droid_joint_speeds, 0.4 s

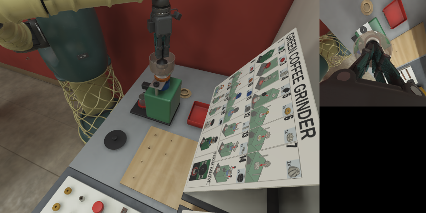R joints 119 4 85 89 -61 -88 9, 615 253 1129, 0 0 -100, 96 -28 0, 8. Torso joints 560. Camera 1130 -86 1491, -56 35 -75, 55 84 -2

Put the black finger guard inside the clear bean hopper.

[-0.03, 0.00, 0.00, 0.03, -0.03, 0.02, 0.02, 1.00, 0.001]
